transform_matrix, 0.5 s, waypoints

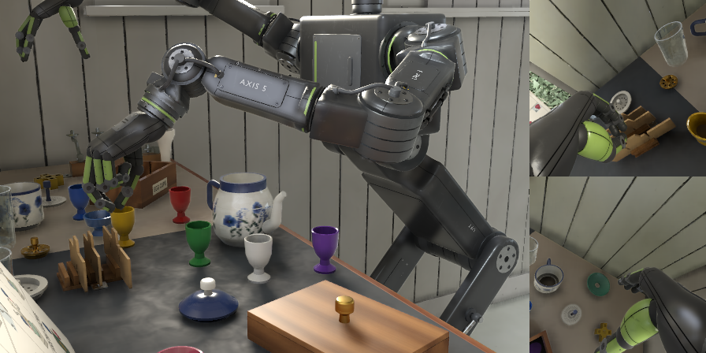R 599 -282 306, 0 0 -100, 98 -18 0, 96, tips 15 -12 123, 21 106 124, 4 106 125, -13 107 122, -28 104 102. L 625 166 109, 7 0 -100, -100 7 -7, 0, tips 16 -40 122, 23 -55 124, 6 -56 123, -10 -40 64, -21 -39 58. Base. Camera 862 1019 363, -48 -84 -25, -86 50 -1
right matrix: 0.183 0.983 -0.001 0.599 0.983 -0.183 0.001 -0.282 0.001 -0.001 -1.000 0.306; gripper: 0.096; thumb: 0.015 -0.012 0.123; index: 0.021 0.106 0.124; middle: 0.004 0.106 0.125; ring: -0.013 0.107 0.122; little: -0.028 0.104 0.102
left matrix: -0.070 -0.995 0.067 0.625 -0.998 0.070 -0.004 0.166 -0.001 -0.067 -0.998 0.109; gripper: 0.000; thumb: 0.016 -0.040 0.122; index: 0.023 -0.055 0.124; middle: 0.006 -0.056 0.123; ring: -0.010 -0.040 0.064; little: -0.021 -0.039 0.058
base: 0.000 0.000 0.000

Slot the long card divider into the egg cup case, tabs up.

left matrix: -0.069 -0.995 0.070 0.625 -0.998 0.069 -0.006 0.166 0.001 -0.070 -0.998 0.101; gripper: 0.010; thumb: 0.015 -0.034 0.125; index: 0.023 -0.059 0.126; middle: 0.007 -0.060 0.126; ring: -0.010 -0.041 0.066; little: -0.021 -0.039 0.059
